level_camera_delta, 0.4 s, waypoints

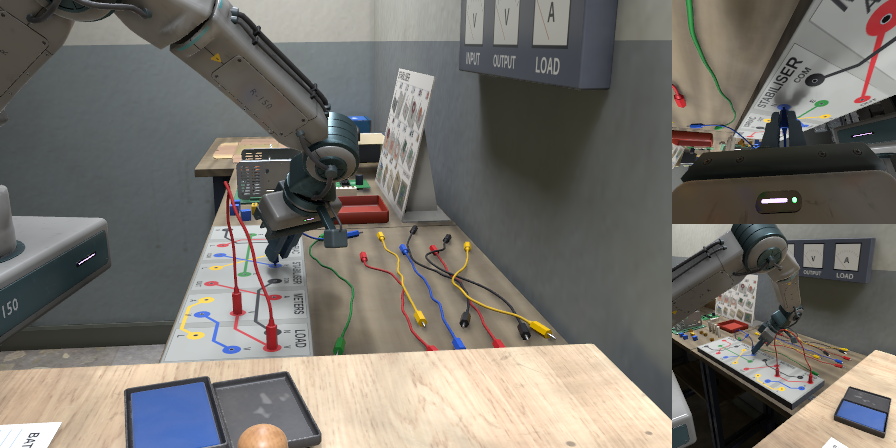R -91 302 963, -37 77 52, -80 2 -60, 11. Base. Camera 354, 0 26 96, 100 1 0

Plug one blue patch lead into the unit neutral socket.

R500515501499500500496 B500500500
